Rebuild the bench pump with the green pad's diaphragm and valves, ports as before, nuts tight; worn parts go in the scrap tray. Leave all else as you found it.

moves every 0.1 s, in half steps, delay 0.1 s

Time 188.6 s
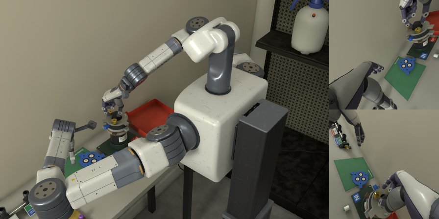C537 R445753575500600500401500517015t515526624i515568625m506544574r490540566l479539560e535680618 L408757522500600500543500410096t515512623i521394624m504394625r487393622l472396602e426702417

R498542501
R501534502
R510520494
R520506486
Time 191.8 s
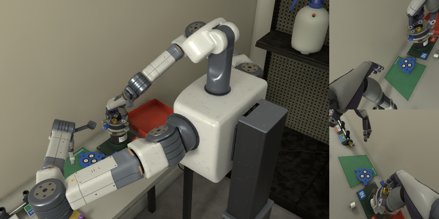C537 R449761571500600500401500517018t514526624i515573626m506544574r490540566l479539560e534686618 L408757521500600500543500410096t515512623i521394624m504394625r487393622l472396602e426703417

R452500520i500498500
R499502524i500502500e515494508
R520500527e526494515
R522500529t495502500e524496513
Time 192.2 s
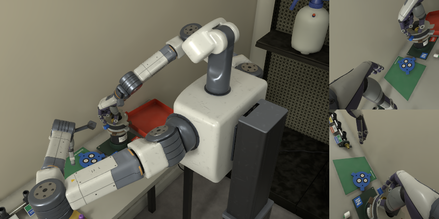C537 R441761573500600500401500517016t519524625i516566625m506544574r490540566l479539560e530686616 L408757522500600500543500410096t515512623i521394624m504394625r487393622l472396602e426703417

R517500517e519494510
R514502498t495505499
R507500489
Rt500501500
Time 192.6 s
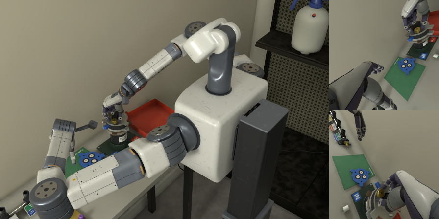C537 R445761576500600500401500517016t514525625i516568625m506544574r490540566l479539560e534685618 L408757522500600500543500410096t515512623i521394624m504394625r487393622l472396602e426703417

Rt501499500
Rt502499500
hold
hold
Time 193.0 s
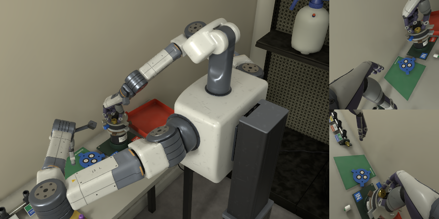C537 R445761575500600500401500517015t514525624i516568625m506544574r490540566l479539560e533685618 L408757522500600500543500410096t515512623i521394624m504394625r487393622l472396602e426703417

R510500494
R521500485
R525500476
R518500472
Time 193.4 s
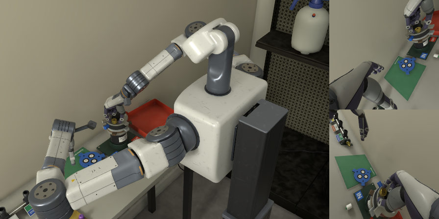C537 R447761574500600500401500517017t515525624i515572626m506544574r490540566l479539560e534685618 L408757522500600500543500410096t515512623i521394624m504394625r487393622l472396602e426703417

R473502489i500493499
R430500510e457502477
R450500519i499498500e474494485
R497502524i499500500
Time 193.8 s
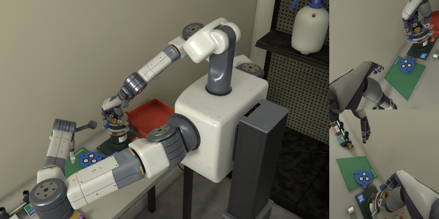C537 R442760572500600500401500517016t515525624i515568625m506544574r490540566l479539560e530686616 L408757522500600500543500410096t515512623i521394624m504394625r487393622l472396602e426702417

R517502535i500501500
R515500542t495501500
R531502531t491503500
R549502508t491508499
